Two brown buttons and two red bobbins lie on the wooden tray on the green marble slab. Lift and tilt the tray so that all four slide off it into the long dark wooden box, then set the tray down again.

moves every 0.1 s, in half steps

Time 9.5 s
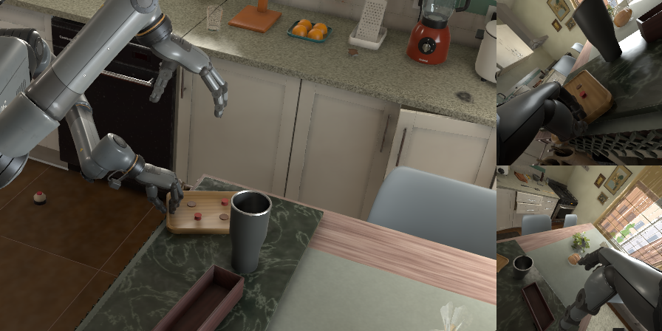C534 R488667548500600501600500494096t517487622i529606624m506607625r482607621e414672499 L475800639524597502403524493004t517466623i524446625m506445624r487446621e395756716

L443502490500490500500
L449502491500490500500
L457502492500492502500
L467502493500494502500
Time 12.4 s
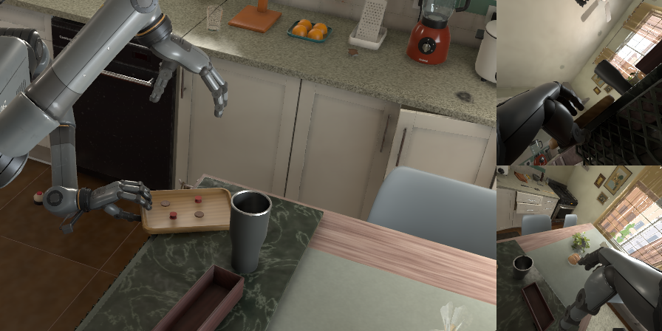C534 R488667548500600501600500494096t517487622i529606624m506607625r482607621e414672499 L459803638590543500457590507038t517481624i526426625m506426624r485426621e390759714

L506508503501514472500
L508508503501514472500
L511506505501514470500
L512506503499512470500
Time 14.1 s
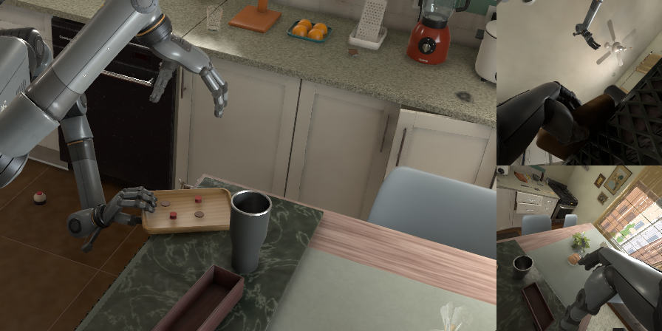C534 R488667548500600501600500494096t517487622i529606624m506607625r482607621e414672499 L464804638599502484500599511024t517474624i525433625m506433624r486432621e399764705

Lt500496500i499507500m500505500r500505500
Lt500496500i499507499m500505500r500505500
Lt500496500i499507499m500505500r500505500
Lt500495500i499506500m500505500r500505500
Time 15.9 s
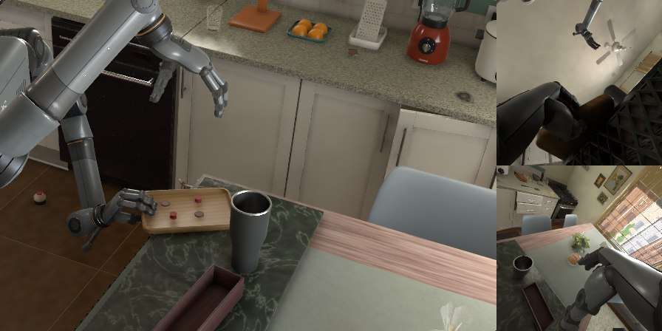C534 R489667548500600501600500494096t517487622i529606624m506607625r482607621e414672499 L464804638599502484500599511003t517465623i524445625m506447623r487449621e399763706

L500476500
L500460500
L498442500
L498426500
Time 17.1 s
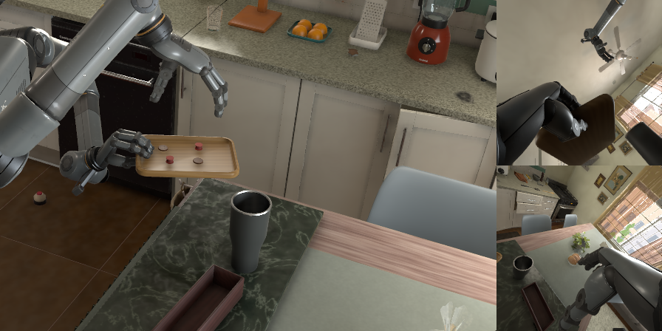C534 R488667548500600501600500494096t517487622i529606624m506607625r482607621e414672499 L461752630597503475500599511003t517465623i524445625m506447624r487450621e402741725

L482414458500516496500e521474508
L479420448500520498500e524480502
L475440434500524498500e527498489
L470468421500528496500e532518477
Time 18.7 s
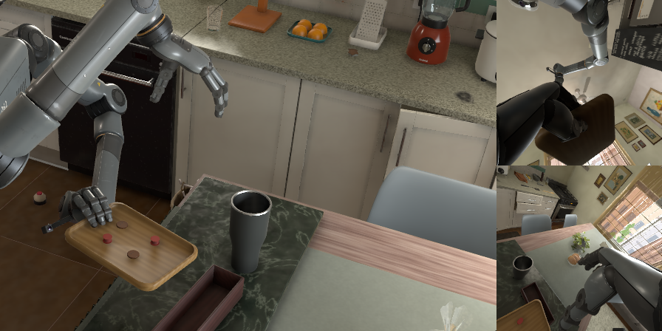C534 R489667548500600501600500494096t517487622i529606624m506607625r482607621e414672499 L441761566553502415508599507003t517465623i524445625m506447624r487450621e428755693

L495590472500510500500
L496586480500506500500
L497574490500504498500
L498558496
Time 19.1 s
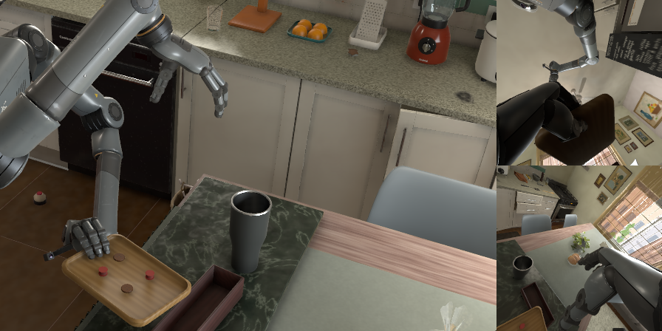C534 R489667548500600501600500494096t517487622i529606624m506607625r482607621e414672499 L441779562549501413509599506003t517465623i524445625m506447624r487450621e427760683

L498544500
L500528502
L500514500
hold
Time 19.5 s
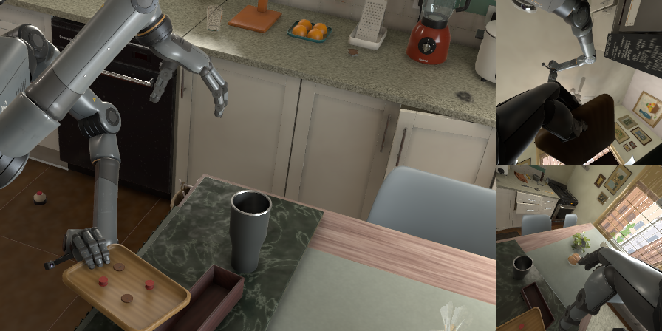C534 R489667548500600501600500494096t517487622i529606624m506607625r482607621e414672499 L440785562549502413509599507003t517465623i524445625m506447623r487450621e426762680

Lt505462480m500507497
hold
hold
hold
L500494502498500500500
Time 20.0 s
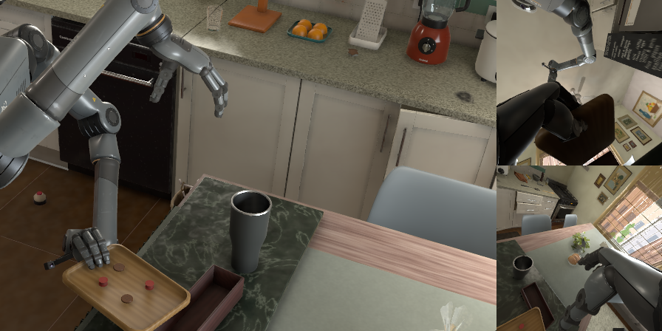C534 R489667548500600501600500494096t517487622i529606624m506607625r482607621e414672499 L441784562549502413508599507003t517465623i524445625m506447624r487450621e426762680

L500486502500500504500
L500474500501500508500
L500464500501502512500
L502458500503502514500
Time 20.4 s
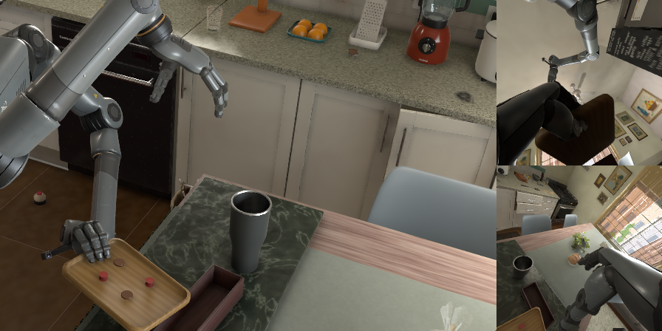C534 R489667548500600501600500494096t517487622i529606624m506607625r482607621e414672499 L441779562548508413500600509003t517465623i524445625m506447624r487450621e426760683

L504458500503502514500
L504464500501502512500
L504468500501502510500i498525487
L506470499501500510500
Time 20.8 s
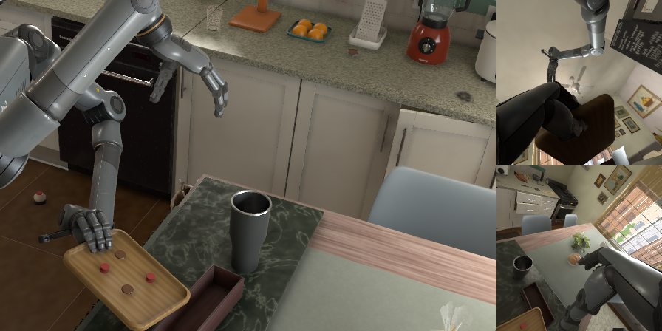C534 R489667548500600501600500494096t517487622i529606623m506607625r482607621e414672499 L442771562546515412490599512003t517465623i524445625m506447624r487450621e428757688

L506470499501500510500
L506472499501500510500
L504472500501500510500
L506472499501500512500
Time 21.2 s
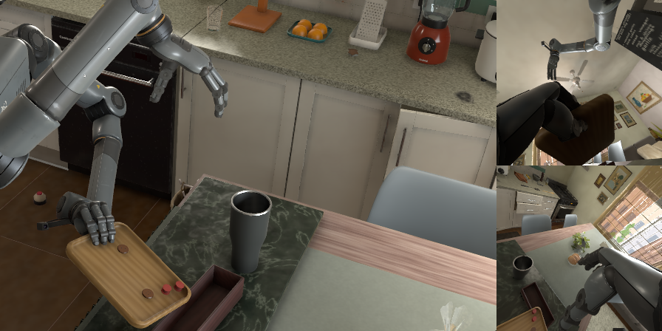C534 R489667548500600501600500494096t517487622i529606624m506607625r482607621e414672499 L443766562544521413481597514003t517465623i524445625m506447624r487450621e428756691

L506472497501500512500
L508468497501500514500
L510464497502500516500
L516460496502500518500
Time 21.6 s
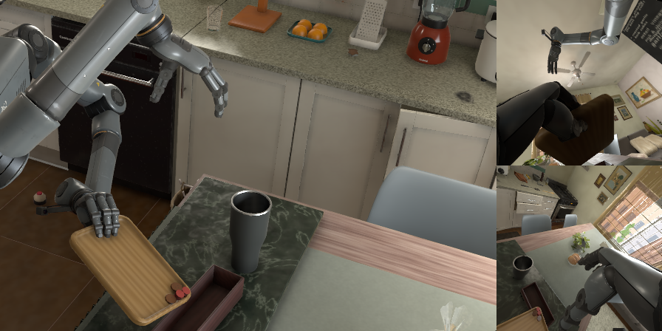C534 R489667548500600501600500494096t517487622i529606623m506607625r482607621e414672499 L445760561542527413471594516003t517465623i524445625m506447624r487450620e427755693

L520456496502500522500
L524452496504500524500
L527450493505500526500
L531450493505500526500
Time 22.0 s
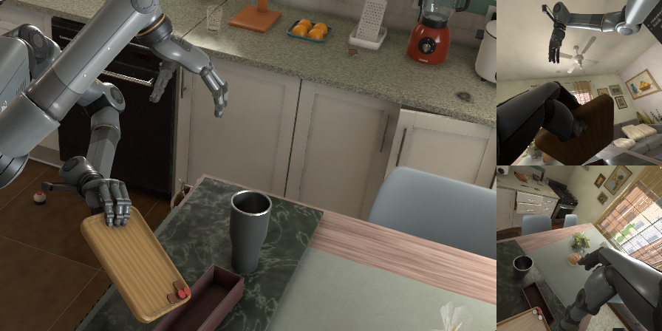C534 R488667548500600501600500494096t517487622i529606624m506607625r482607621e414672499 L451749559534540415451585520003t517465623i524445625m506447624r487450620e427755694

L531454493503500526500e519488490
L535456490503500526500
L539460490505500528500
L539464490505500528500
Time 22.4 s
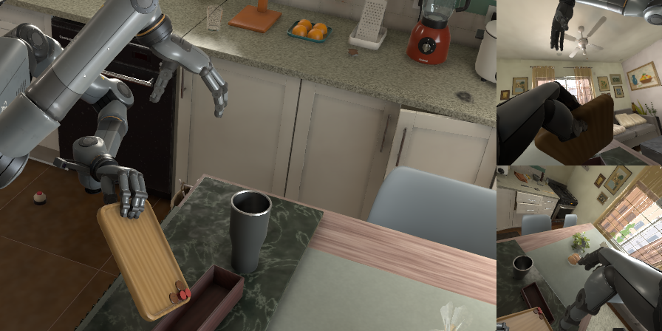C534 R489667548500600501600500494096t517487622i529606624m506607625r482607621e414672499 L458742557525548416437574523003t517465623i524445625m506447624r487450620e433751692

L541464492505500528500
L543466492505500526500
L543470492505498526500
L547472491505498528500
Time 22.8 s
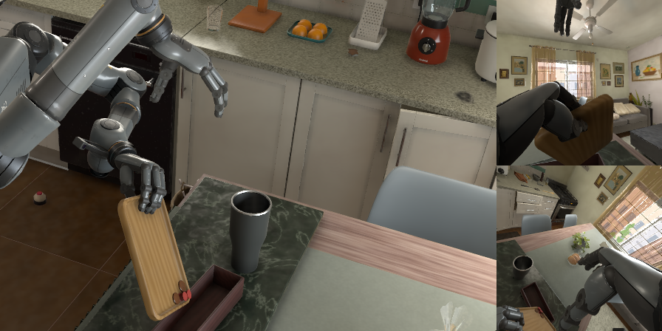C534 R489667548500600501600500494096t517487622i529606624m506607625r482607621e414672499 L467735555514556418423558527003t517465623i524445625m506447624r487450620e442741689

L547474491505500528500e539432492
L549476491505500528500e535430492
L549478491505500528500m500506497r500505497e529436489
L549480491505502528500e525440487
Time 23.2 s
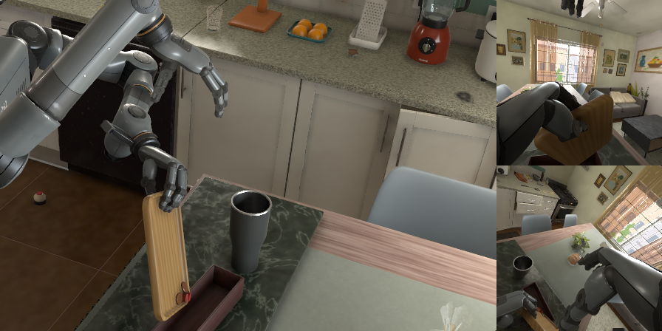C534 R489667548500600501600500494096t517487622i529606624m506607625r482607621e414672499 L478731552498562422411536530003t517465623i524445625m506447624r487450620e449726687

L551484491505500528500
L553486490505500528500
L554488492505500528500
L552492493505500528500
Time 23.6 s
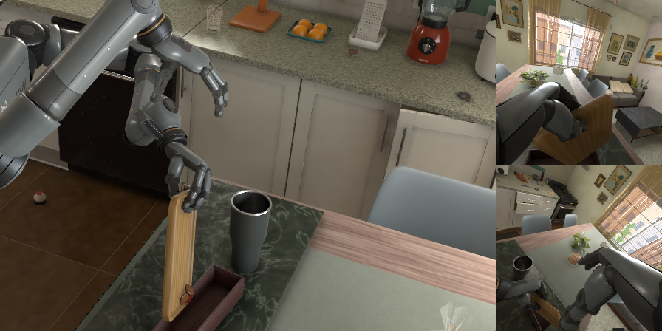C534 R489667548500600501600500494096t517487622i529606624m506607625r482607621e414672499 L490729550484564424406515532003t516465623i524445625m506447624r487450620e454713683

L550494493503502528500
L548498493503502528500
Re500500500 L548498493505500526500e509436467
L546500493505500526500e506448463
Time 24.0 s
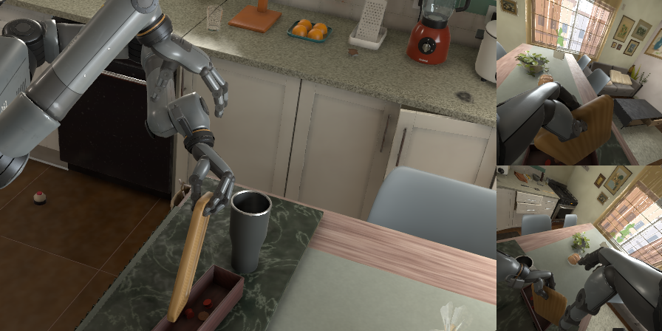C534 R489667548500600501600500494096t517487622i529606624m506607625r482607621e414672499 L500728548471562427406494533003t516465623i524445625m506447624r487450620e456700677

L544500493504500524500e506470459
L540504494504500524500i498525486r500505498e506488457
L538506494504500522500
L534506495502500518500
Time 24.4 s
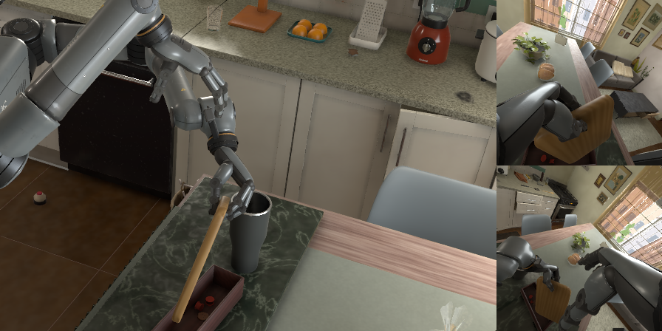C534 R489667548500600501600500494096t517487622i529606624m506607625r482607621e414672499 L509730547460558429408477533003t516465623i524446624m506447624r487449620e457697668

L526506497502500516500
L516504498501500512500
L508502499
L504500500500498502500
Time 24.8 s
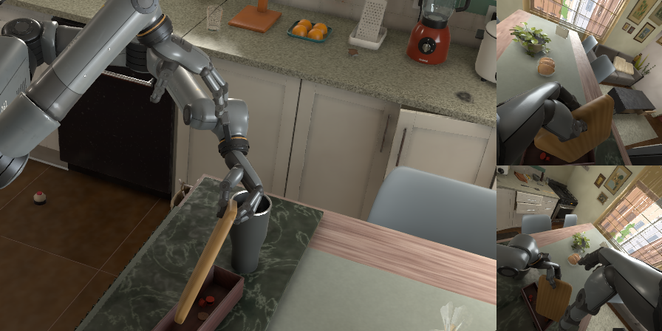C534 R489667548500600501600500494096t517487622i529606624m506607625r482607621e414672499 L512731546456556430410471533003t516465623i524446624m506447624r487449620e457699663

hold
L498498502500500502500
L498498502
hold
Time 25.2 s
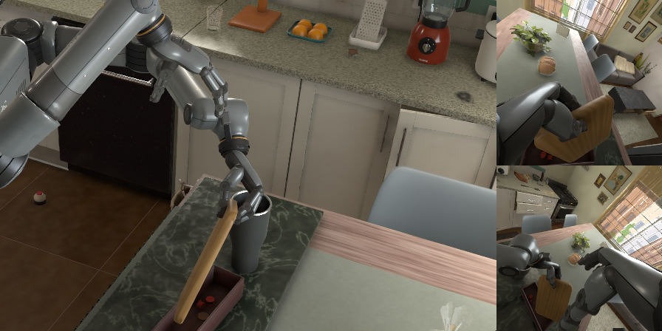C534 R489667548500600501600500494096t517487622i529606624m506607625r482607621e414672499 L512731546456556430410470532003t516465623i524446624m506447624r487449620e457699662

hold
hold
hold
L498496500
hold
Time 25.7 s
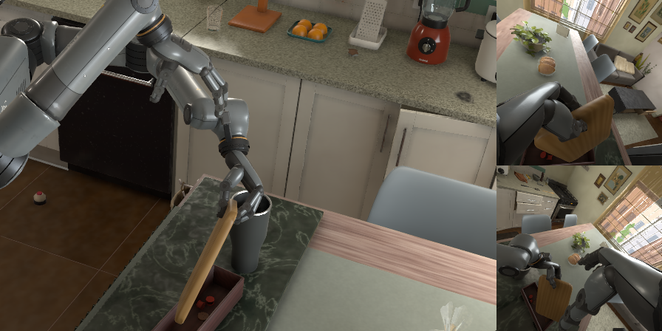C534 R489667548500600501600500494096t517487622i529606624m506607625r482607621e414672499 L512731546456556430410470532003t516465623i524446624m506447624r487449620e457699662

hold
hold
L492494503500500498500
L483492506497500492500
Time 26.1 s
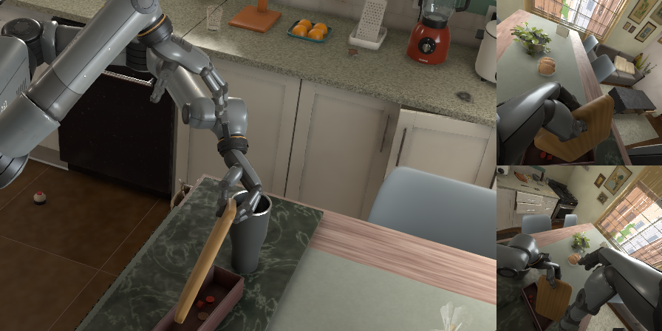C534 R489667548500600501600500494096t517487622i529606624m506607625r482607621e414672499 L511730546457557430410471532003t516465623i524446624m506447624r487449620e457699663

L469488507496498484500
L455484511496498476500e495468551
L443482512495500470500
L435486513493500467500
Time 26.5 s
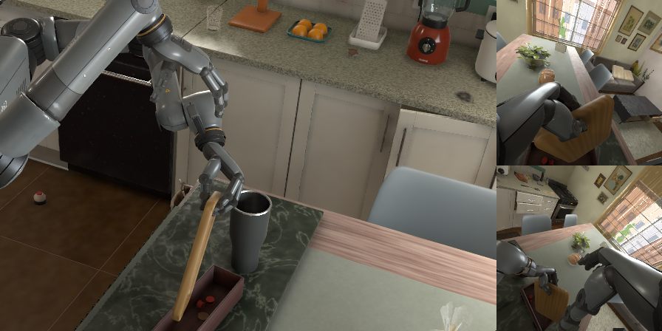C534 R489667548500600501600500494096t517487622i529606624m506607625r482607621e414672499 L501727548469562428406491532003t516465623i524446624m506447624r487449620e456693673

L431488513492500465500
L433490513492500465500
L435490511490498465500
L435494511490498465500
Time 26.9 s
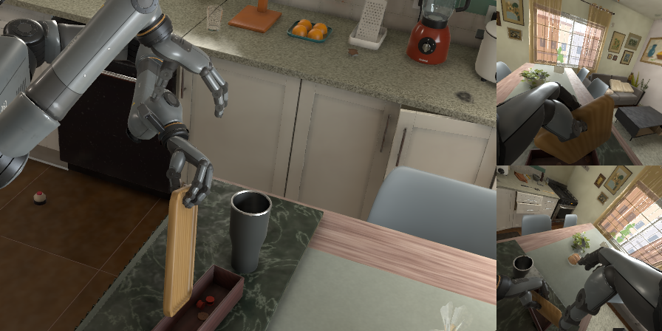C534 R489667548500600501600500494096t517487622i529606624m506607625r482607621e414672499 L487726551487564424406518531003t516465623i524446624m506447624r487449620e454704684

L433502513492500465500
L433508513492500463500e482572522
L433516513492500463500e480572516
L435522513492500465500e475576513
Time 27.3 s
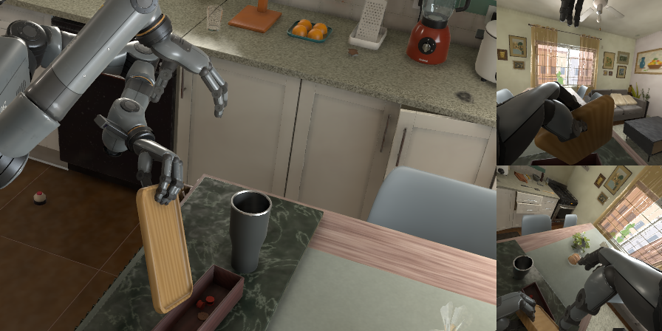C534 R488667548500600501600500494096t517487622i529606624m506607625r482607621e414672499 L475727553503561421414541529003t516465623i524446624m506447624r487449620e451720688

L437528513490500465500t507462480i498525486e469578511
L439532512490500463500
L441536514492500463500
L443538514492500463500
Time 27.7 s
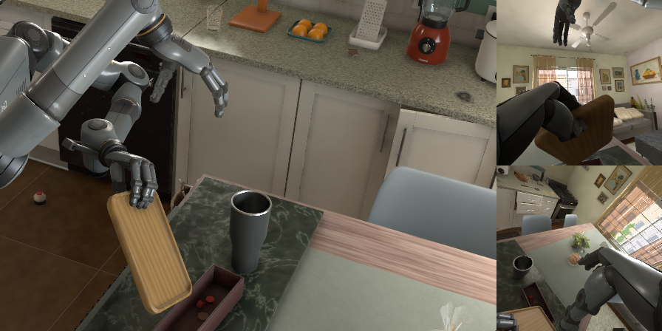C534 R489667548500600501600500494096t517487622i529606623m506607625r482607621e414672499 L462734556519553418428564525003t517466623i524446624m506447624r487449620e443737691

L445542514492500463500e457560510
L449546511492500463500e461548510
L453550511492500463500e463540510
L457556510492502463500e471530507
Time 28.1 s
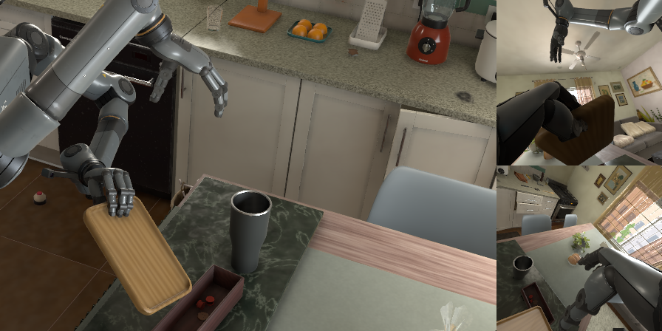C534 R488667548500600501600500494096t517487622i529606624m506607625r482607621e414672499 L451745559535540415451585519003t517466623i524446624m506447624r487449620e434748693

L461562510492502463500e482520502
L467564509492500463500e491512495
L473566507492500465500
L477570506492500463500
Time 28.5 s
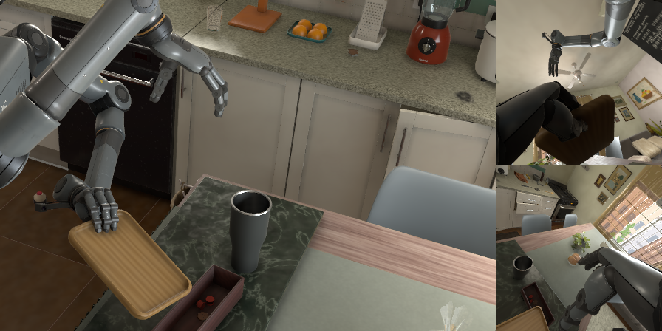C534 R488667548500600501600500494096t517487622i529606624m506607625r482607621e414672499 L444759561543524413475596514003t517466623i524446624m506447624r487449620e431752692

L481576506492500463500
L484576504492500465500
L486574503493500467500
L490566503493498471500
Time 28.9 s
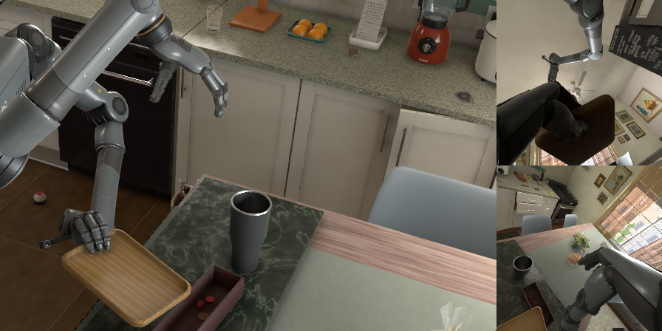C534 R489667548500600501600500494096t517487622i529606624m506607625r482607621e414672499 L440775562548507413501600508003t517466623i524446624m506447624r487449620e430756685

L494546501494498481500
L498526498497500488500
L500510500499500494500
hold
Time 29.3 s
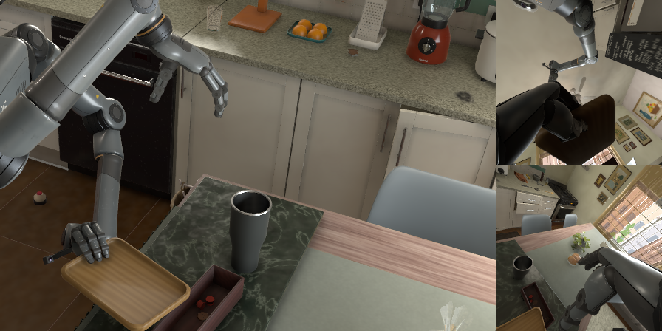C534 R489667548500600501600500494096t517487622i529606624m506607625r482607621e414672499 L440780562549502413508599507003t517466623i524446624m506447624r487449621e429759681

hold
hold
hold
L500498500500500496500
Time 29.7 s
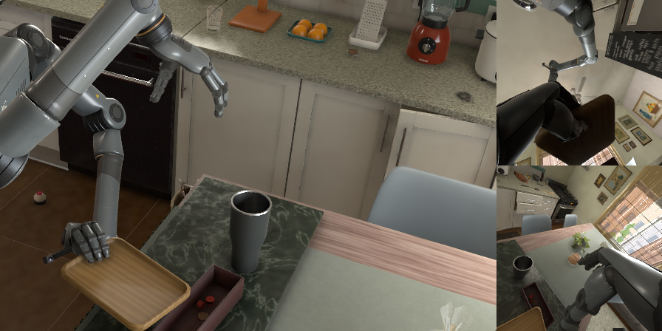C534 R489667548500600501600500494096t517487622i529606624m506607625r482607621e414672499 L440780562549502413508599507003t517466623i524446624m506447624r487449621e429759681

hold
L500496500499500494500
L500482500499500492500
L500458502
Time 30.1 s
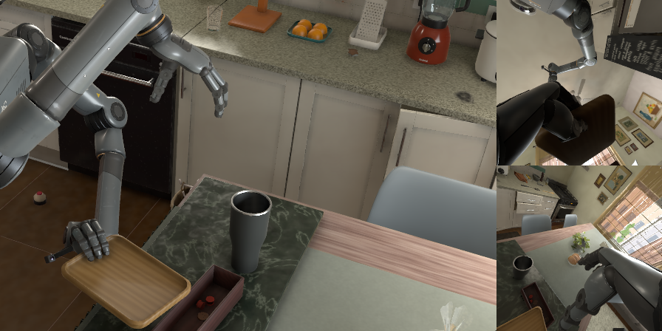C534 R489667548500600501600500494096t517487622i529606624m506607625r482607621e414672499 L440777562549500413512599507003t517466623i524446624m506447624r487449621e430758681

L501432508500498496500
L502410518500496496500
L505400530498492498500
L508400541498490498500
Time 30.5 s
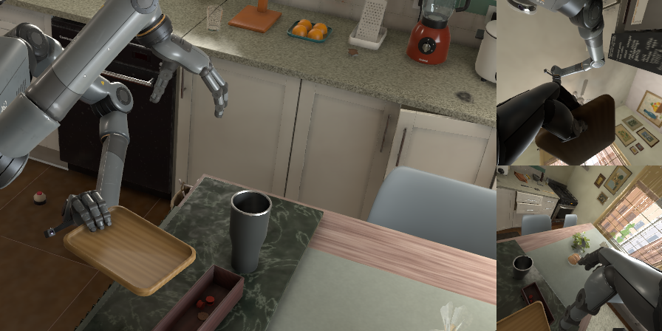C534 R489667548500600501600500494096t517487622i529606624m506607625r482607621e414672499 L441758567553501415512599508003t517466623i524446624m506447624r487449621e432752690

L511404551498490498500
L514410557498488498500
L517424569498484498500
L518440581498482498500
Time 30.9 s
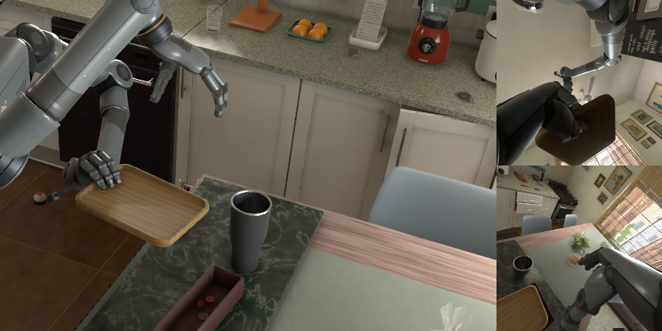C534 R489667548500600501600500494096t517487622i529606624m506607625r482607621e414672499 L445740581561501421511599510003t517466623i524446624m506447624r487449621e431743705

L521460590498480496500
L526480596498478496500
L528494600498476498500
L528498600498476498500e457450555
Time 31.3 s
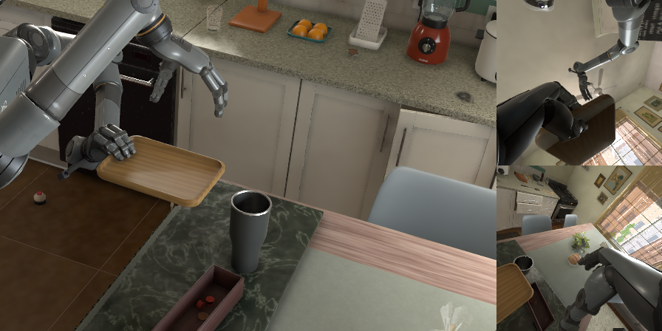C534 R489667549500600501600500494096t517487622i529606624m506607625r482607621e414672499 L452736603574501432509599512003t517466623i524446624m506447624r487449621e421732720

L530500599498476498500
L532500599498476496500
L532508595498476496500
L532524593498478498500
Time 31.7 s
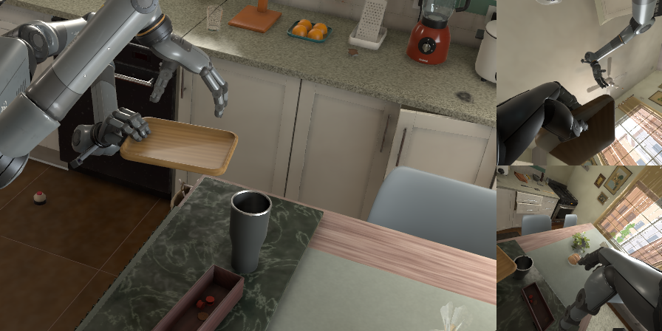C534 R489667548500600501600500494096t517487622i529606624m506607625r482607621e414672499 L458737622583500444508599512003t517466623i524446624m506447624r487449621e411721730

L529548583498480498500
L525570570500482498500
L522588556500486498500
L517598545500490498500e509544485
